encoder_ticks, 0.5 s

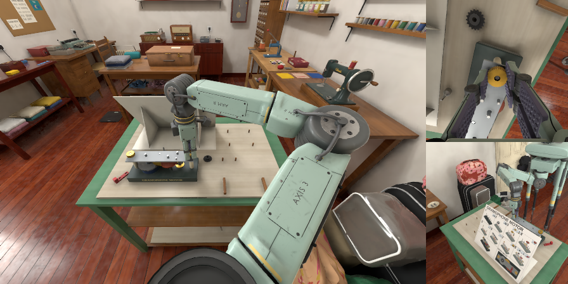R joints 59 109 -81 113 -69 91 137, 660 8 893, 0 1 -100, -99 -15 0, 25. Torso joints 579. Camera 238 -14 1315, 73 -12 -67, -16 -99 0
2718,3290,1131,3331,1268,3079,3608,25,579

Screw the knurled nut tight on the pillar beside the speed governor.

2723,3319,1112,3330,1287,3051,3813,36,579
